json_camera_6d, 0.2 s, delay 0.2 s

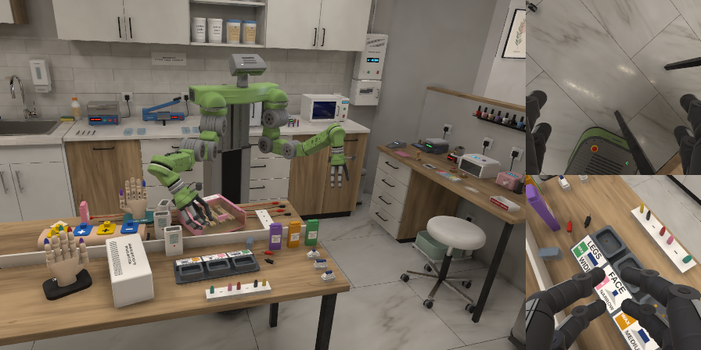R -212 172 1285, 58 79 19, -24 39 -89, 14, tips 19 -15 147, 18 15 147, -18 15 147, -18 -16 146. L 396 36 1803, 12 98 18, -46 22 -86, 126, tips 18 74 147, 18 -74 147, -18 -74 147, -18 74 147. Base. Camera 836, 5 -92 -38
{"right": {"position": [-0.212, 0.172, 1.285], "rotation": [0.780, -0.467, -0.418, -0.244, 0.388, -0.889], "gripper": 0.014, "thumb": [0.019, -0.015, 0.147], "index": [0.018, 0.015, 0.147], "middle": [-0.018, 0.015, 0.147], "ring": [-0.018, -0.016, 0.146]}, "left": {"position": [0.396, 0.036, 1.803], "rotation": [0.877, -0.025, -0.480, -0.464, 0.215, -0.859], "gripper": 0.126, "thumb": [0.018, 0.074, 0.147], "index": [0.018, -0.074, 0.147], "middle": [-0.018, -0.074, 0.147], "ring": [-0.018, 0.074, 0.147]}, "base": [0.000, 0.000, 0.000]}

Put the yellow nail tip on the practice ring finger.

{"right": {"position": [-0.212, 0.173, 1.285], "rotation": [0.779, -0.467, -0.418, -0.244, 0.389, -0.888], "gripper": 0.014, "thumb": [0.019, -0.015, 0.147], "index": [0.018, 0.015, 0.147], "middle": [-0.018, 0.016, 0.147], "ring": [-0.018, -0.015, 0.146]}, "left": {"position": [0.395, 0.036, 1.802], "rotation": [0.877, -0.025, -0.480, -0.464, 0.216, -0.859], "gripper": 0.126, "thumb": [0.018, 0.074, 0.147], "index": [0.018, -0.074, 0.147], "middle": [-0.018, -0.074, 0.147], "ring": [-0.018, 0.074, 0.147]}, "base": [0.013, -0.105, 0.195]}
